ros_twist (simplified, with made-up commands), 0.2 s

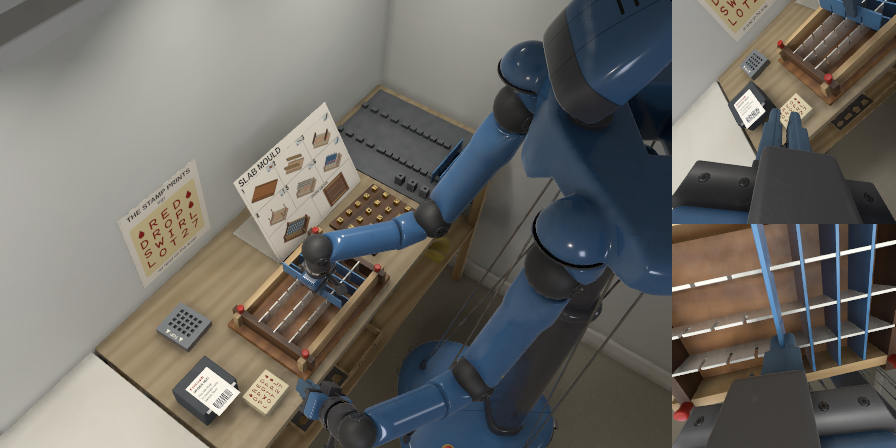R 524 -58 105, -2 -13 -99, -57 -81 12, 3. L 542 290 251, 49 -66 -57, -82 -14 -55, 10. Base. Camera 484 873 1580, 0 -62 -79, -100 -2 2

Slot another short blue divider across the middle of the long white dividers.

right_twist: {linear: {x: 0.004, y: -0.003, z: -0.013}, angular: {x: 0.07, y: 0.10, z: 0.00}}
right_gripper: {position: 0.000}
left_twist: {linear: {x: 0.000, y: 0.000, z: 0.000}, angular: {x: 0.00, y: 0.00, z: 0.00}}
left_gripper: {position: 0.010}
cmd_vel: {linear: {x: 0.000, y: 0.000}, angular: {z: 0.00}}
